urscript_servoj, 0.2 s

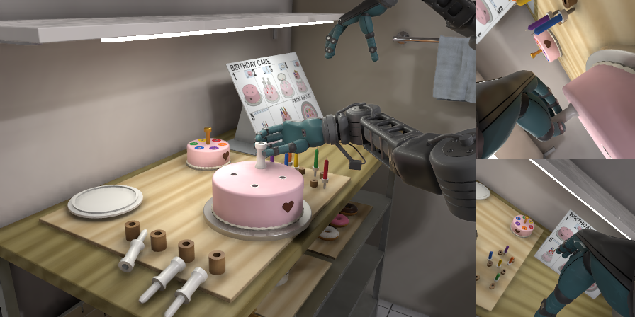R joints 86 25 -64 88 -126 94 -127, 632 -77 1172, 0 0 -100, 100 0 0, 96, tips 15 -12 123, 21 106 124, 4 106 125, -13 107 122. L joints 59 27 -74 84 -15 -77 -1, 710 218 989, 48 86 -16, -86 50 14, 14, tips 15 -30 124, 21 -59 125, 4 -60 125, -13 -56 121. Torso joints 356. Base. Camera 293 976 1288, 51 -79 -34, -84 -54 0
servoj([1.5081, 0.4333, -1.1150, 1.5344, -2.2073, 1.6385, -2.2130]) # right
rq_move(0) # right
set_thumb([0.015, -0.012, 0.123]) # right
set_index([0.021, 0.106, 0.124]) # right
set_middle([0.004, 0.106, 0.125]) # right
set_ring([-0.013, 0.107, 0.122]) # right
servoj([1.0230, 0.4743, -1.2950, 1.4733, -0.2675, -1.3493, -0.0206]) # left
rq_move(218) # left
set_thumb([0.015, -0.030, 0.124]) # left
set_index([0.021, -0.059, 0.125]) # left
set_middle([0.004, -0.060, 0.125]) # left
set_ring([-0.013, -0.056, 0.121]) # left
set_torso([0.356])
set_base([0.000, 0.000, 0.0000])

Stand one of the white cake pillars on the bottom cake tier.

servoj([1.5079, 0.4342, -1.1147, 1.5362, -2.2067, 1.6395, -2.2124]) # right
servoj([1.0193, 0.4738, -1.2974, 1.4721, -0.2657, -1.3483, -0.0187]) # left
rq_move(254) # left
set_thumb([0.017, -0.048, 0.118]) # left
set_index([0.020, -0.049, 0.121]) # left
set_middle([0.004, -0.053, 0.122]) # left
set_ring([-0.012, -0.055, 0.122]) # left
